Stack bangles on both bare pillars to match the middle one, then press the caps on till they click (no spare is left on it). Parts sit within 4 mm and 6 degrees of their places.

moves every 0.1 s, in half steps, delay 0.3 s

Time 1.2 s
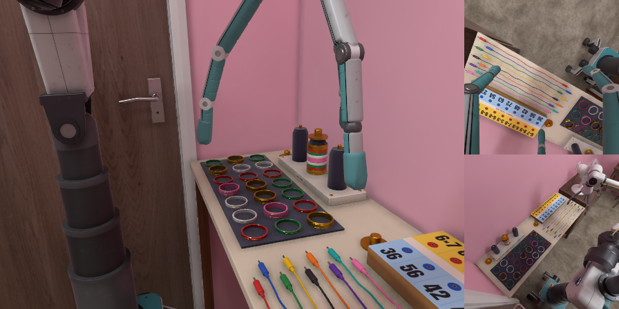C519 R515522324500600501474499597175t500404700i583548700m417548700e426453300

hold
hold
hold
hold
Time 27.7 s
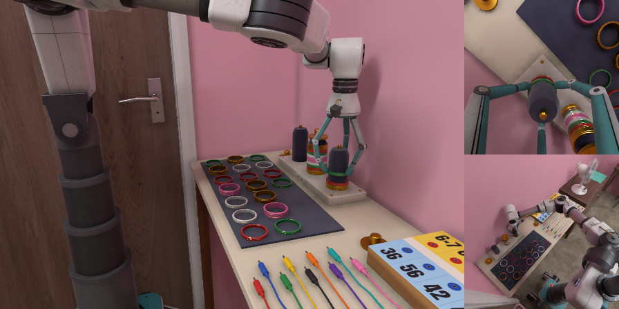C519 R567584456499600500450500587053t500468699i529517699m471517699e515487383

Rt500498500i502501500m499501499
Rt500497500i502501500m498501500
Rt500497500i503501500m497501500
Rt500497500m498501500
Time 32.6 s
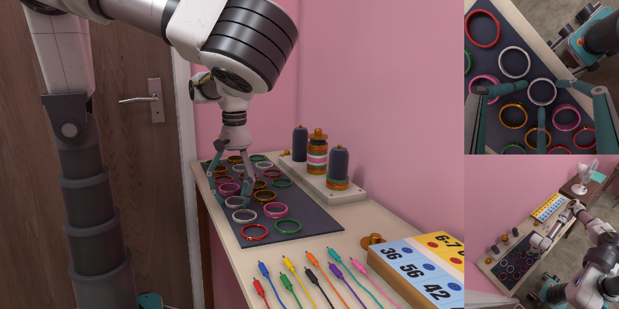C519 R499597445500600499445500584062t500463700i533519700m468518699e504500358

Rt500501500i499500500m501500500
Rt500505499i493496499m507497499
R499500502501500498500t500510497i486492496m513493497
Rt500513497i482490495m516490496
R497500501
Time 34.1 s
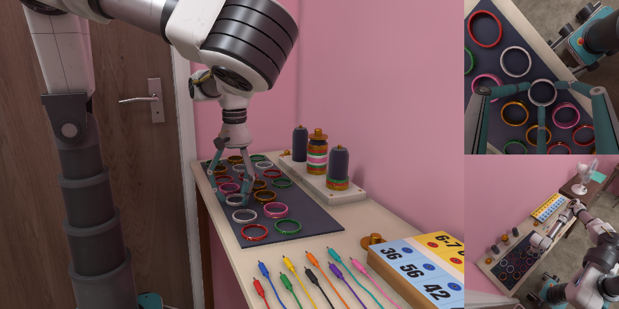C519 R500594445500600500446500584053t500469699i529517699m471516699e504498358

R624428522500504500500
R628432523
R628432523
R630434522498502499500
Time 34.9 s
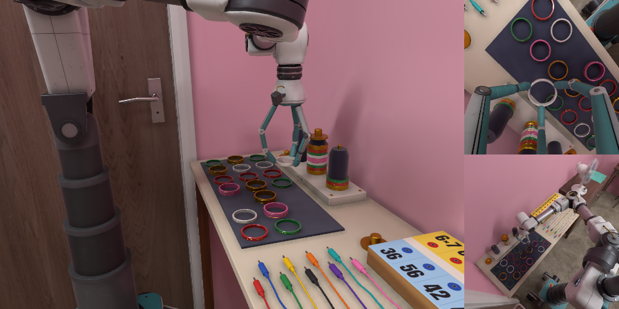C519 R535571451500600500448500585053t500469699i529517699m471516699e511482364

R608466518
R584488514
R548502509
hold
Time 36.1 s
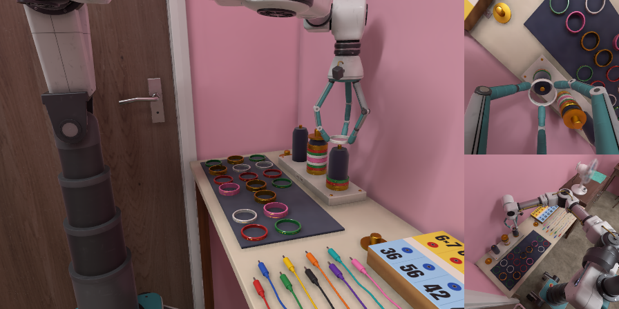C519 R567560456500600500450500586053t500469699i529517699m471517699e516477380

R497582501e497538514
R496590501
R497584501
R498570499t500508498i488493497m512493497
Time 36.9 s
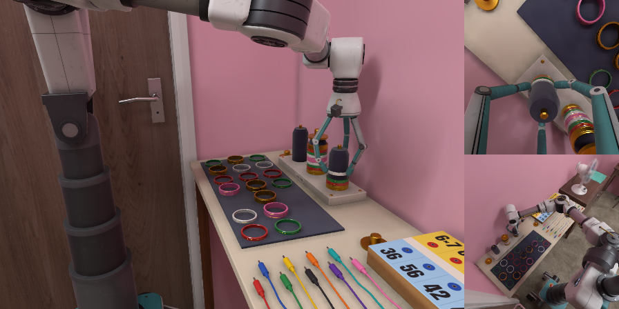C519 R567583455500600500450500586053t500469699i530517699m471517699e515487383

Rt500498500i502501500m498501500
Rt500494500i504502500m496502500
Ri503501500m497501500
Ri501500500
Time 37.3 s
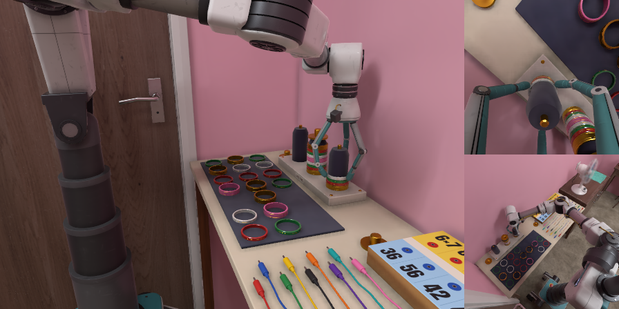C519 R567585455500600500450500586057t500467699i532519699m470518699e515488383

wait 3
R497468501
R497436501
R497396501e509446486
R490376498t500501500i498499500m501499500
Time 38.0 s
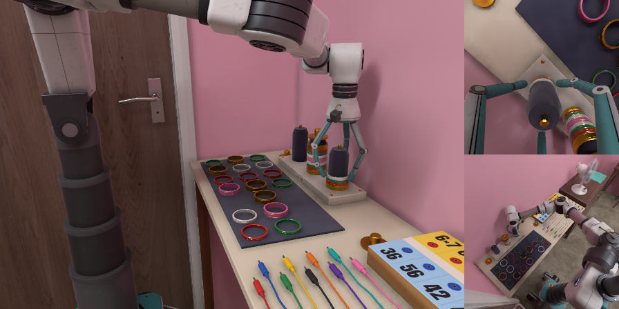C519 R567585456500600500450500586065t500461699i534519699m467519699e515488383

R469378487t500504500i495497500m505497500
R443402471499498502500t500501500i499500500m501500500
R415454454499496502500
R396506445
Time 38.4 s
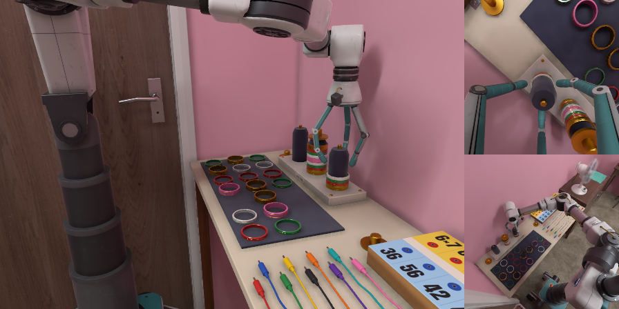C519 R567572456500600500450500586064t500462699i534519699m467519699e515482381

R388550440
R385570441499498502500e465532415
R385576441e463532421
R387578442500496500500e461534426
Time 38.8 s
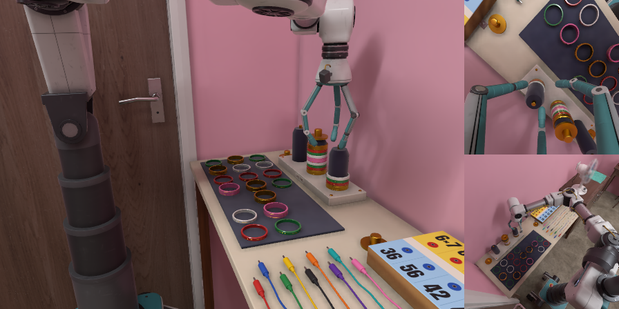C519 R556562450500600500448500586062t500463699i533519699m468519699e513477369

R389582443e459536430
R394584447500496500500
R413580458
R438570471
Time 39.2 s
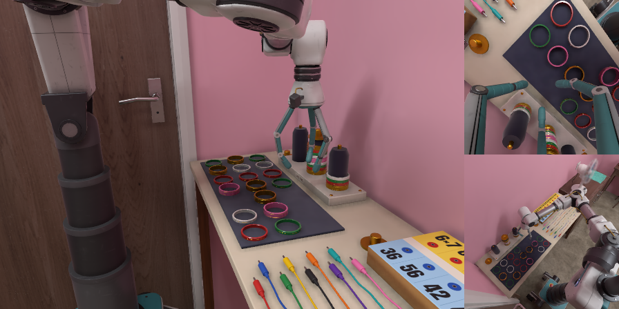C519 R539574440500600500448500585062t500463699i533519699m468519699e508482356

R465546485499498502500
R483524494
hold
hold
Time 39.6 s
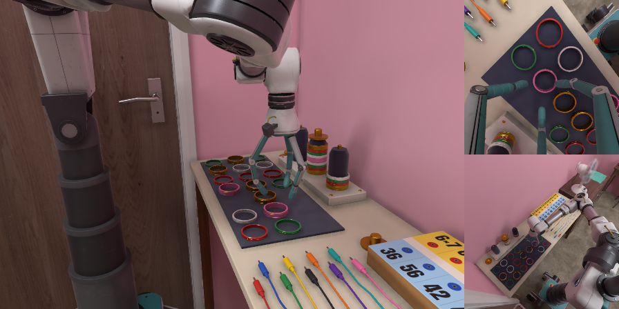C519 R524588432500600500446500584062t500463699i533519699m468519699e502489347

hold
R498514499
R498528499
R497538501
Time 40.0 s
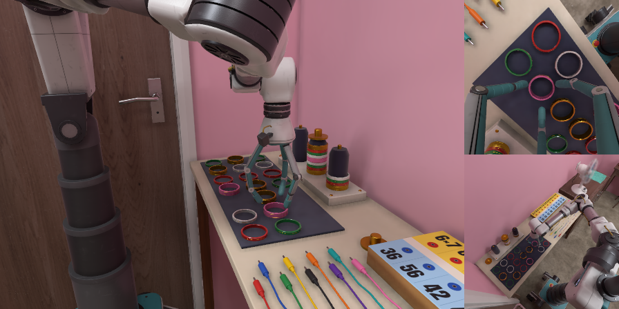C519 R522590431500600500446500584062t500463699i533519699m468519699e501490347

R497536501
R497524503
R497512501501500498500
hold
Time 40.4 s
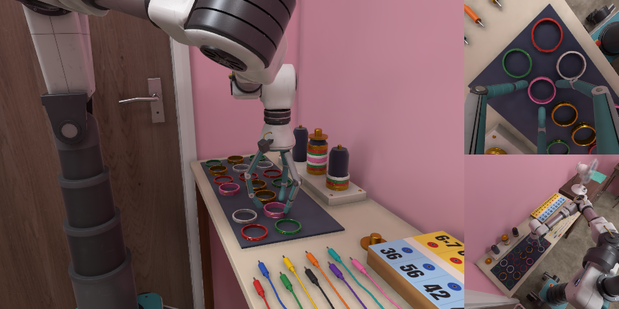C519 R522595431499600500446500584062t500463699i533519699m468519699e501492348

Rt500502500i498499500m502499500
Rt500504500i496498500m503497500
Rm503497500
Rt500504500i496498500m504498500
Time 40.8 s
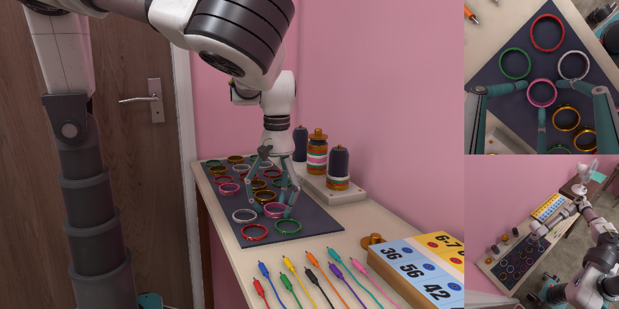C519 R523597431500600500446500584062t500463699i533519699m468519699e501493348

Rt500499500i500499500m500500501
Rt500504500i494496499m506497499
Rt500509498i488493497m512493497
Rt500513497i484491496m516491496
Rm515491496
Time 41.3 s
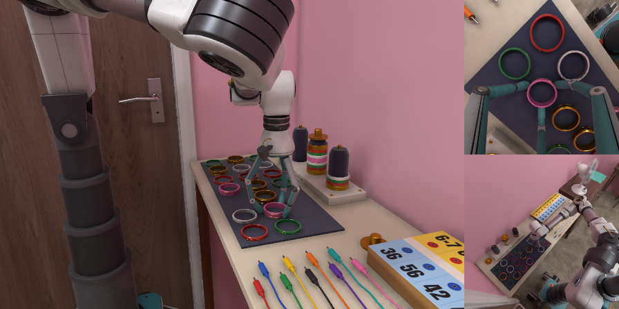C519 R522597431500600500446500584056t500466699i530518699m471517699e501493348

Rt500511498
Rt500510498
hold
hold
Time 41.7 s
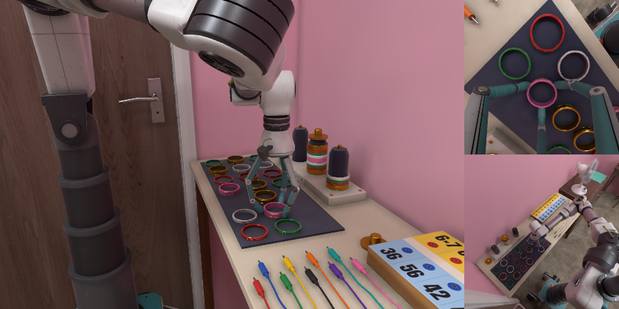C519 R522597431500600500446500584053t500468699i529517699m472516699e501493348

R499470502
R504440506500502500500
R519406513
R536388524e519442507
R559388536500502500500
R580396548500504500500
R597412556
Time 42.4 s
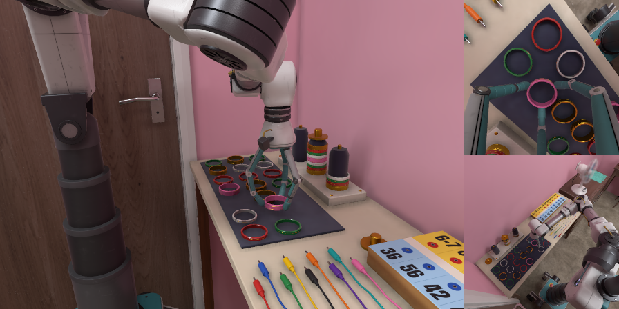C519 R523590432500600500446500584053t500468699i529517699m472516699e501490347

R605422562
R609428563498502499500
R610432566
R612436566500504500500e536468594
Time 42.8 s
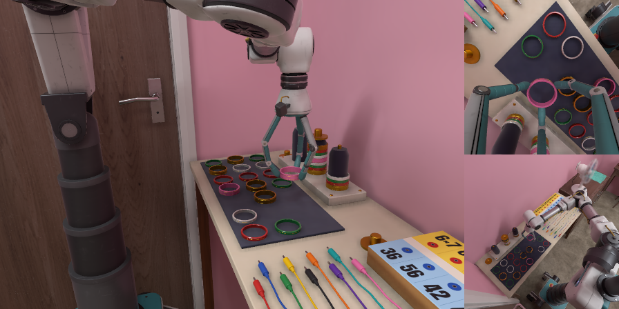C519 R535574438500600500447500585053t500468699i529517699m472516699e506482353

R608444565
R593464555501504498500
R570488542
R542500526
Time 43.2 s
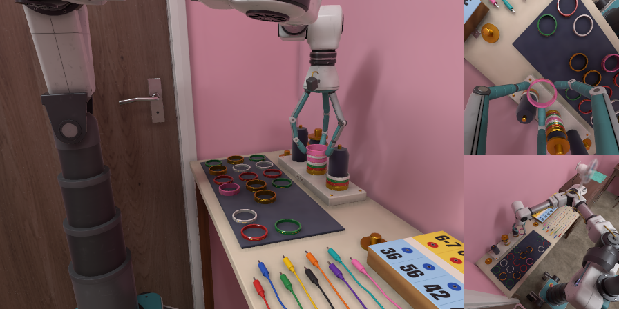C519 R553564448499600500448500586053t500468699i529517699m472516699e513478367

hold
hold
hold
hold
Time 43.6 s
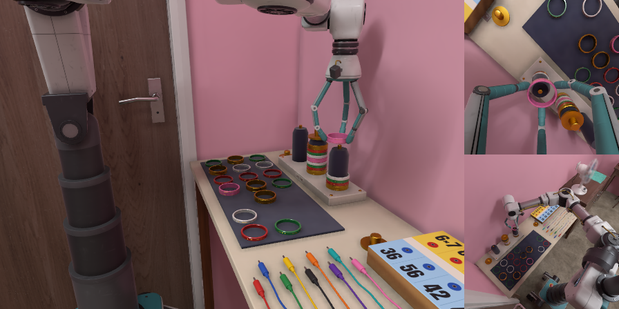C519 R566560456499600500450500587053t500468699i529517699m472516699e516476379

R498518499
R496536499i484492496m514490496
R496554499
R496564501
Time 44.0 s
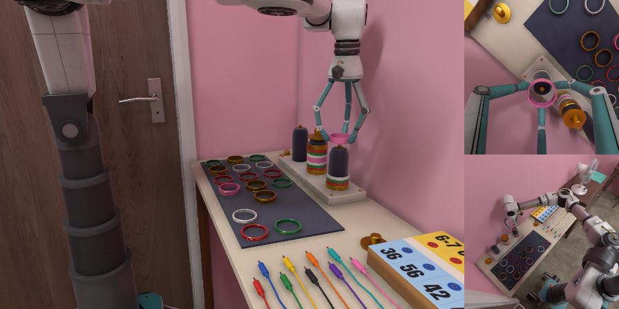C519 R567561456500600500450500587053t500468699i529517699m472516699e516476380

R497574501
R497582501
R497578501e496536516
R497564501t500508498i489493497m512493497
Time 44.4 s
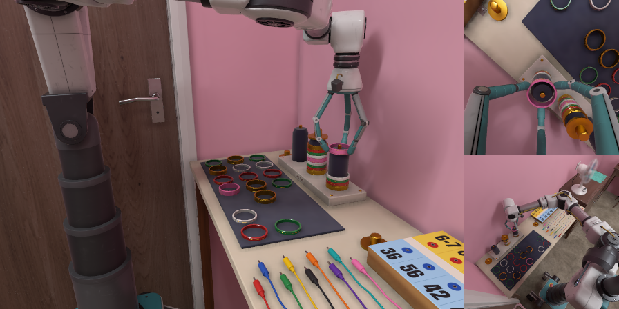C519 R567569456500600500450500587053t500468699i528518699m471516699e516480381

R497540501t500503499i496498499m504498499
Rt500499500i500501500m499500500
Rt500499500i501501500m499500500
Rt500498500i502501500m499501500
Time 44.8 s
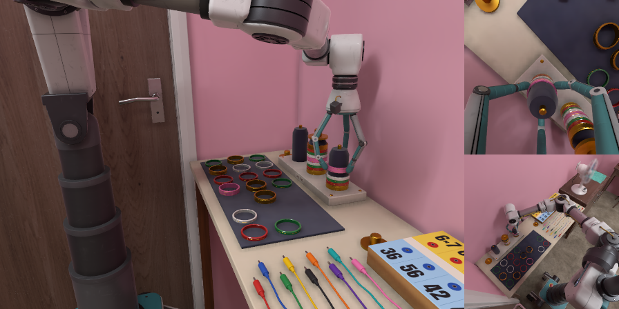C519 R567581456500600500450500587053t500467698i529517699m471516699e515486383

Rt500498500i502501500m498501500
Rt500497500i503501500m497502500
Rm497502500
Rt500497501
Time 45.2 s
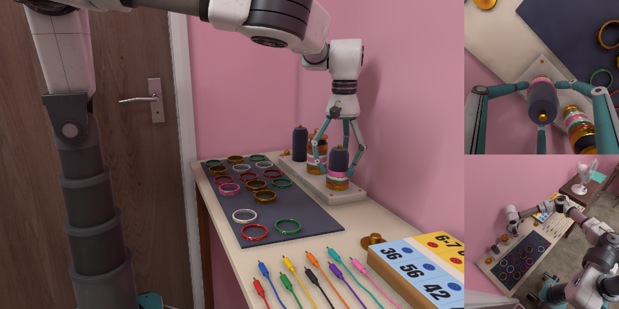C519 R567583456500600500450500587058t500465698i530519699m469517699e515487383

Ri501500500
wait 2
R497468501
R497436501
R494396500
R483380494500498500500
